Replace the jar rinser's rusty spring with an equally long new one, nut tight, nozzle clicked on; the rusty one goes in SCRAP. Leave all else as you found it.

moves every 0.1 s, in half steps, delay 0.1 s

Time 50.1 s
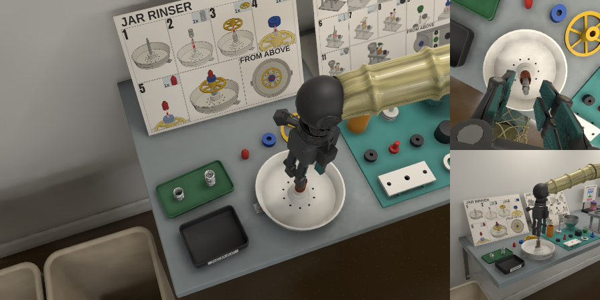C559 R528711361500600500582500557042e645623365

R501550498e492516511
R501534498e494512508
R500514500
R500502500
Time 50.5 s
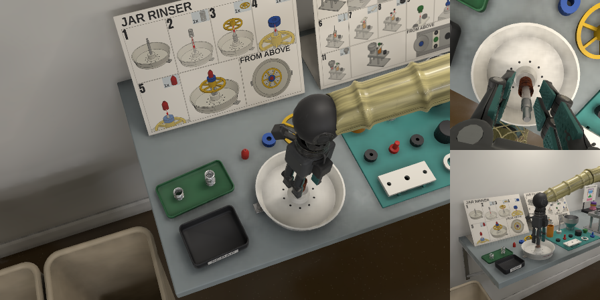C559 R528722361500600500582500557042e642627368

hold
hold
R500500500500500500472
hold
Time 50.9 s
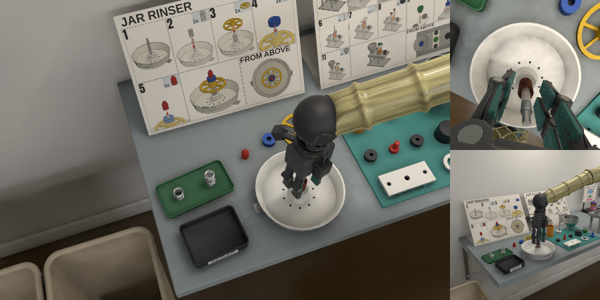C559 R528722361500600500582500557042e642627368

hold
hold
hold
hold
R498490499500500500493
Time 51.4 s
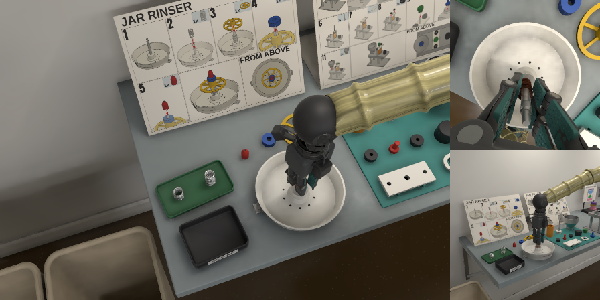C559 R528722361500600500582500557020e642627368

R498474499
R501450498e510484489
R501424498e515478485
R500408500e515474481
